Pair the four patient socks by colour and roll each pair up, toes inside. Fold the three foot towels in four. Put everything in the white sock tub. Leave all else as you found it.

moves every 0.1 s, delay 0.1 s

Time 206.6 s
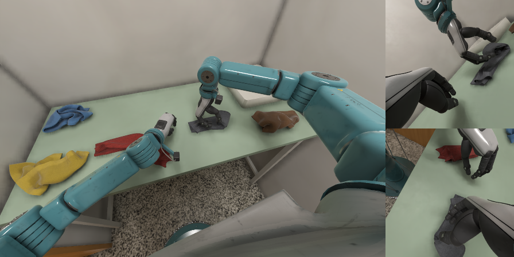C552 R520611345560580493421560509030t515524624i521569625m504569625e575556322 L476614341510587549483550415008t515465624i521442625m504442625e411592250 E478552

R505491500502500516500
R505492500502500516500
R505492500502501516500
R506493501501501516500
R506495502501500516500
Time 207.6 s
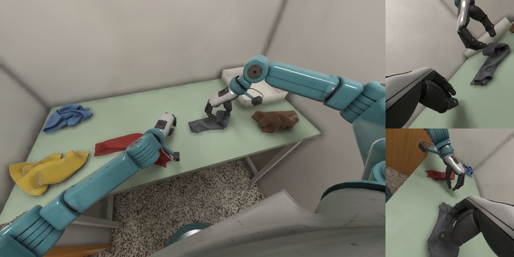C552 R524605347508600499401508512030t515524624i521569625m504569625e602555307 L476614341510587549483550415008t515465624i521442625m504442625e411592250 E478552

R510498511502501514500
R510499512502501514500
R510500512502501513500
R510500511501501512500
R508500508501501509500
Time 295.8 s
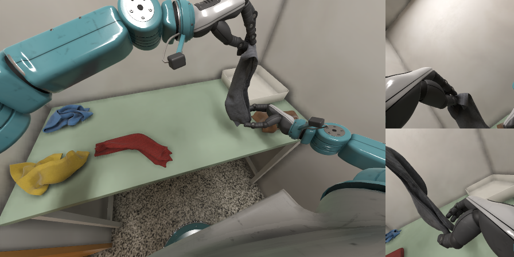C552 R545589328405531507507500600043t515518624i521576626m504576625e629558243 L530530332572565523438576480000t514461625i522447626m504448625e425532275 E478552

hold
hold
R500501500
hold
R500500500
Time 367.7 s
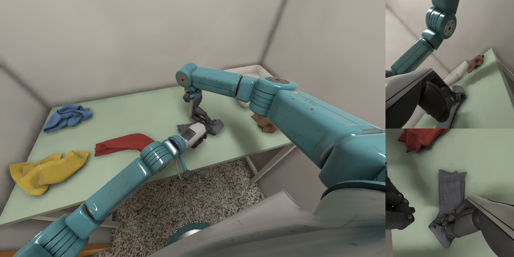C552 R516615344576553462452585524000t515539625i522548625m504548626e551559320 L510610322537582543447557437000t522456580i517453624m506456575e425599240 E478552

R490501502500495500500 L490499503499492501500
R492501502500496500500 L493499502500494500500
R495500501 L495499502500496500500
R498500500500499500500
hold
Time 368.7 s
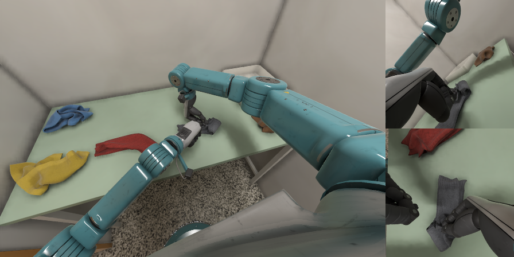C552 R511615345578553468451585520000t515539625i522548625m504548626e545559319 L505609324531583547456556430000t522456580i517453624m506456575e429602236 E478552

R503497499501501504500
R505495499503502507500 L502499498500501501500
R506493498504504509500 L503499497
R508493498505505510500 L503499497500501500500
R509493497505505511500 L503499497
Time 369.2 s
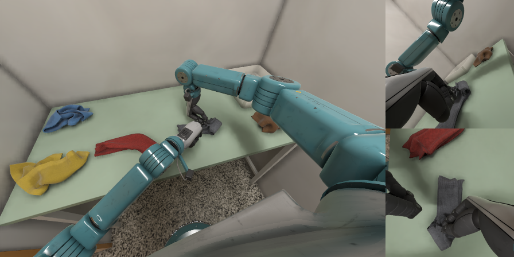C552 R513613344571563467443578526000t515539625i522548625m504548626e553559320 L506609323530583547455556430000t522456580i517453624m506456575e429602236 E478552

R510494496506505512500 L503499497500501500500
R510495496506506511500 L503499497
R511496496506506511500 L503499497
R512497496506506511500 L503499496
R513498495506507510500 L503499496500501500500
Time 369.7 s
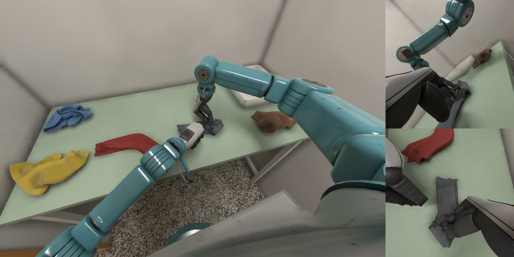C552 R518611342553579469432561540000t515539625i522548625m504548626e572559318 L507608321531583546454556431000t522456580i517453624m506456575e430602235 E478552

R514498495506507510500 L503498497
R513498495506507509500 L502498498
R512498495506506508500 L503499497
R509499496504505506500 L502500497500501500500
R507500497502503504500 L501500498
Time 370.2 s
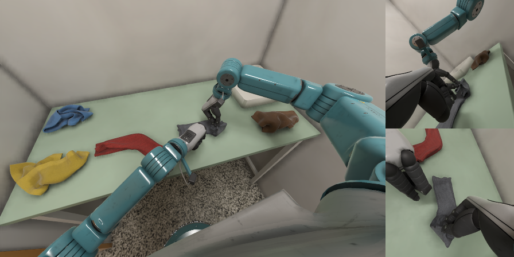C552 R524610340536590474429544554000t515539625i522548625m504548626e589559312 L509608319532583546454556431000t522456580i517453624m506456575e430603235 E478552

R504500499501502502500 L500500500
hold
hold
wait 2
L501500503501501500500
R500501500501500501500 L503500506502502499500
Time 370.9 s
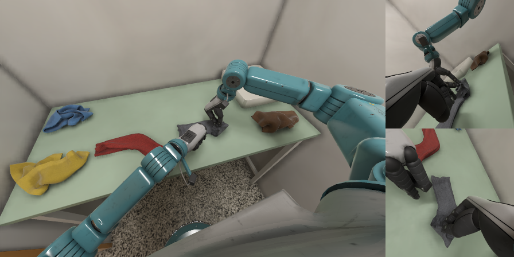C552 R525611339532591474429542557000t515539625i522548625m504548626e593559310 L509608319532583546453556432000t522456580i517453624m506456575e430603235 E478552

R501501500 L505500509503504498500
R502501499501500501500 L506501512504505497500
R501501499501501501500 L507500515505505497500
R501501499501501501500 L508501515505504496500
R501501499501501502500 L510501514505503496500
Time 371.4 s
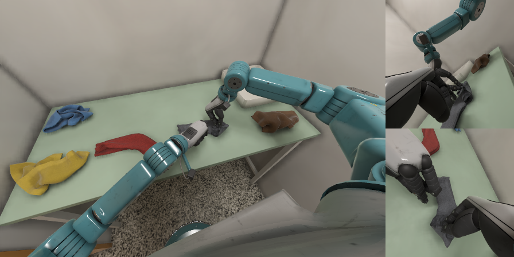C552 R526611339531592475429540558000t515539625i522548625m504548626e595559309 L512608325538579548451561438000t522456580i517453624m506456575e429600239 E478552

R502501499 L510502514504502496500
R502501500501500501500 L511504514504501496500
R501501500501500501500 L511507514504501497500
R501502499501501501500 L508511509503500498500
R501501499501501501500 L504512505502500499500
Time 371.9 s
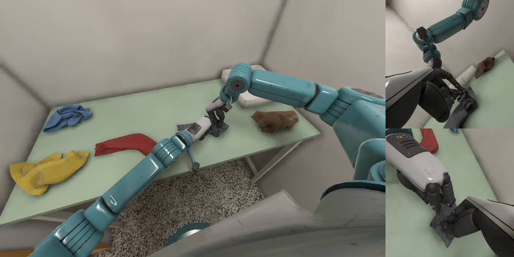C552 R526612339528593477428537559000t515539625i522548625m504548626e597559307 L518610332545572553453569445000t522456580i517453624m506456575e433598244 E478552

R502501499501500501500 L502515502501500499500
R502501500501500502500 L502515501
R501501500 L501514500
L500510500
R500500500501501500500
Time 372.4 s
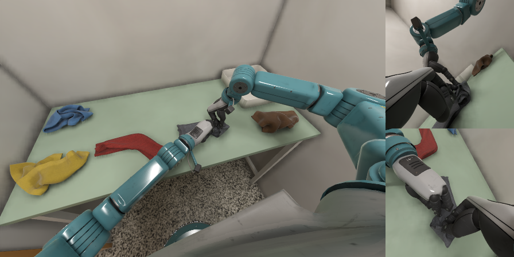C552 R527612339526594478428534560000t515539625i522548625m504548626e599559306 L519616334546571554454571447000t522456580i517453624m506456575e436599243 E478552

hold
R500500500500500500500
L500500500
hold
L500501500
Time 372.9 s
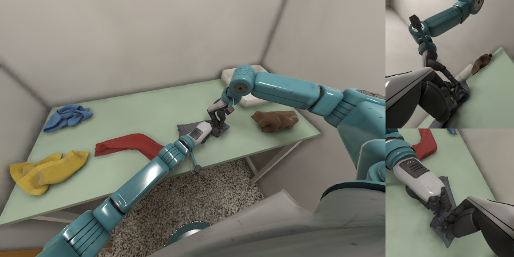C552 R527612339526594478428534561000t515539625i522548625m504548626e599559306 L519618334546571554454571447000t522456580i517453624m506456575e436599243 E478552

L501502500
L502504500
L502504500
L501503500
hold
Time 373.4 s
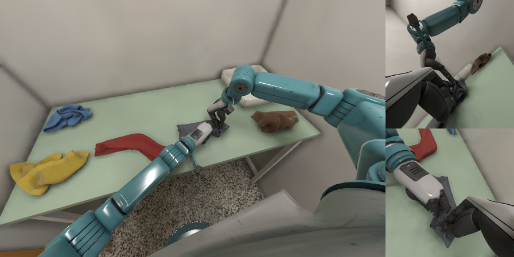C552 R527612339526594478428534561000t515539625i522548625m504548626e599559306 L520619334546571554454571446000t522456580i517453624m506456575e437599243 E478552

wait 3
Rt502521492i498489495m500495496
Rt501507497i499502500m500505499
R500499500501500501500t500491499i500516501m500513499
R500499501502500502500t500484500i500519501m500518501
R500498501502500502500t500483500i500518499m500517500
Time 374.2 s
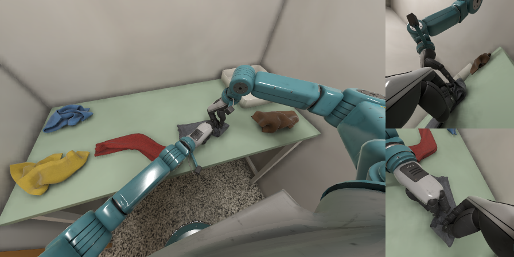C552 R527612339525594479428533561000t515540624i521554626m504554625e599559306 L520619334546571554454571446000t522456580i517453624m506456575e437599243 E478552

R500498501501501502500t500490500i500508499m500509500
R500498501501501502500t500497500
R500499501501500502500
R500499501501500501500
R500500500501500501500
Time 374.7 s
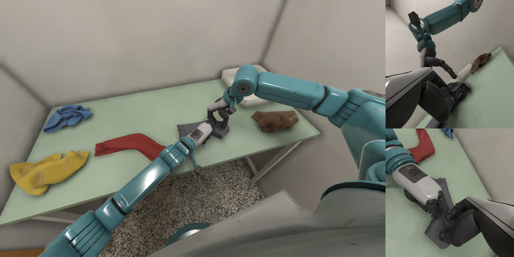C552 R527611339522596481427529562030t515524624i521570625m504569625e601558305 L520619334546571554454571447000t522456580i517453624m506456575e437599243 E478552

R500500500
hold
hold
R500498500501500501500
R501496499503500503500
R502494499505500506500
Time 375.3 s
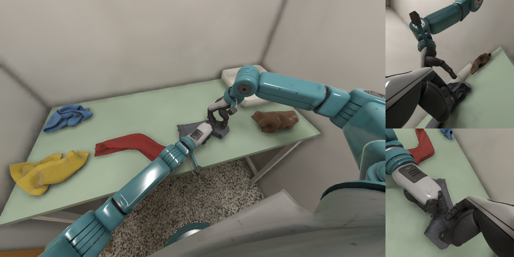C552 R526611339520596482427527562030t515524624i521570625m504569625e601558304 L520619334546571554454571446000t522456580i517453624m506456575e437599243 E478552

R502493499507500507500
R502493499508500509500
R503495499508500510500
R504497498509500510500
R505499497509500510500
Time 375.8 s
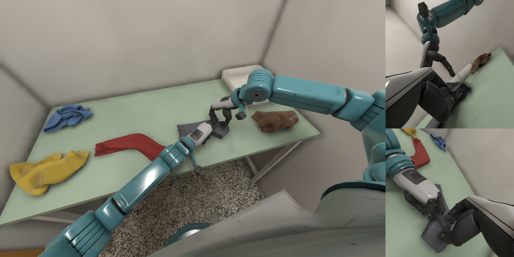C552 R527608339507600494424509565030t515524624i521570625m504569625e609555298 L520619334546571554454571447000t522456580i517453624m506456575e437599243 E478552

R505500496509500510500
R506501495508500510500
R506501494508500509500
R506501494507500508500
R505501495505500507500
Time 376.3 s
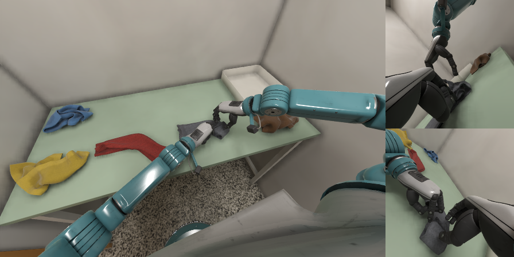C552 R529608338489599510425485564030t515524624i521570625m504569625e618549289 L520619334546571554454571447000t522456580i517453624m506456575e437599243 E478552

R504502497504500505500
hold
hold
hold
hold
hold
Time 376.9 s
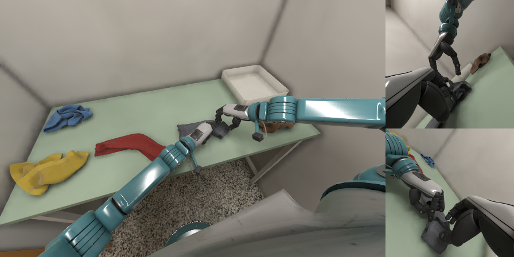C552 R530608337482597516426476563030t515524624i521570625m504569625e621546286 L520619334546571554454571446000t522456580i517453624m506456575e437599243 E478552

Rt500494500i500506500m500506500
R500500499499500499500t500488500i500511500m500512500
R500501499498499498500i500511500m500511500
R500501498498499498500t500493500
R501501498498500498500
R501501498497500498500
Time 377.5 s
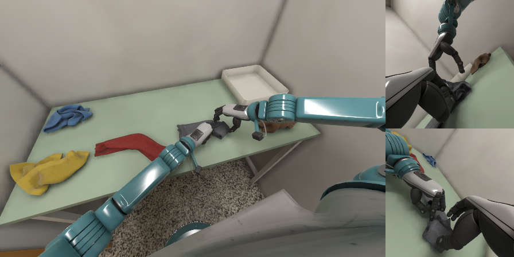C552 R531609336484598514425479563053t515513624i521581625m504581625e621546286 L520619334546571554454571446000t522456580i517453624m506456575e437599243 E478552

R501501499498500498500
R501501500499500498500
hold
hold
R500503500
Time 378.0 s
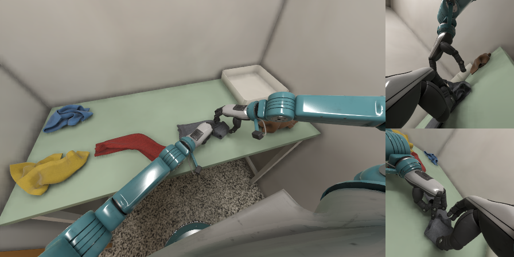C552 R531609335487598511425483563054t515512625i521582625m504582625e620546287 L520619334546571554454571447000t522456580i517453624m506456575e437599243 E478552

R500506500
R499509500
R499511501
R498513503
R496514504500501500500
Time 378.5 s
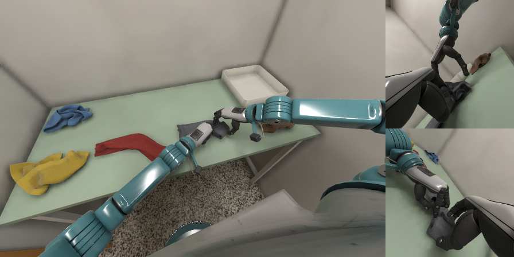C552 R531613336487598511425483564054t515512625i521582625m504582625e620548287 L520619334546571554454571446000t522456580i517453624m506456575e437599243 E478552

R495513504
R496512503500500500500
R498509501
R499506501
R499503501
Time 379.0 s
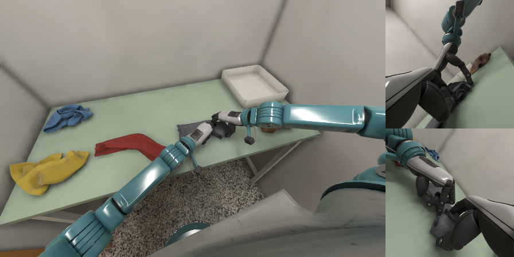C552 R529619337487598511425483564054t515512625i521582625m504582625e617553289 L520619334546571554454571446000t522456580i517453624m506456575e437599243 E478552

hold
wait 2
Rt500507500i500495500m500495500
R499500501501500501500
Rt500506500i500495500m500495500
R498500501501500501500t500505500i500495500m500495500
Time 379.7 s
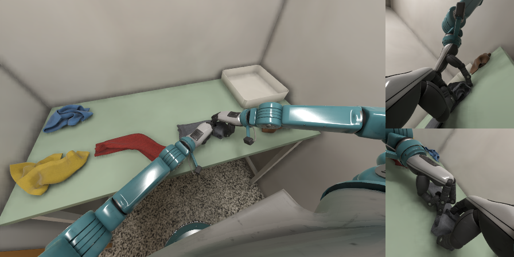C552 R529619338486598512425482564046t515517625i521578625m504578625e617554289 L520619334546571554454571447000t522456580i517453624m506456575e437599243 E478552

R498500502501500502500t500504500i500495500m500495500
R499500502501500502500t500504500i500495500m500495500
R499500501501500501500t500504500i500496500m500495500
R499501501501500501500t500505500i500496500m500495500
R498501501501500501500t500505500i500496500m500495500
